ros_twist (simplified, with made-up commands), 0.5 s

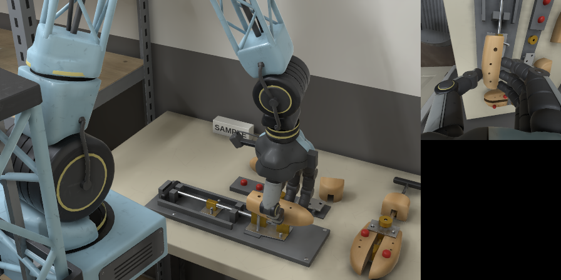R 436 -181 109, 17 3 -98, 97 16 18, 32, tips 0 -29 175, 30 26 178, 0 26 178, -30 26 178. Camera -390 -672 795, 67 55 -49, 63 -78 -1

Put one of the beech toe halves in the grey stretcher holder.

twist: {linear: {x: 0.005, y: 0.002, z: -0.010}, angular: {x: 0.00, y: 0.02, z: 0.02}}
gripper: {position: 0.017}
thumb: {thumb_x: 0.000, thumb_y: 0.000, thumb_z: 0.000}
index: {index_x: 0.000, index_y: 0.000, index_z: 0.000}
middle: {middle_x: 0.000, middle_y: 0.000, middle_z: 0.000}
ring: {ring_x: 0.000, ring_y: 0.000, ring_z: 0.000}
